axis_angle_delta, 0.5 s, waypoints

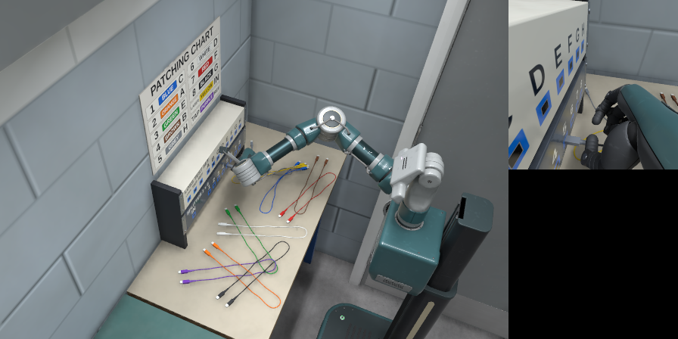R 660 -152 129, 53 -22 -82, -15 -98 16, 6, tips 17 32 106, 18 63 108, 7 43 69, -10 41 60, -22 41 54. Base. Camera 166 935 1345, 25 -65 -72, -92 -40 4

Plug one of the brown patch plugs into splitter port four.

position: -10.8 -11.3 -0.3; rotation: 0.06 -0.01 -1.00 35.5; gripper: 0.6; thumb: 0.1 0.0 0.1; index: 0.0 0.0 0.0; middle: 0.0 0.0 0.6; ring: 0.0 -0.2 0.6; little: 0.1 -0.2 0.5
base: 0.0 0.0 0.0
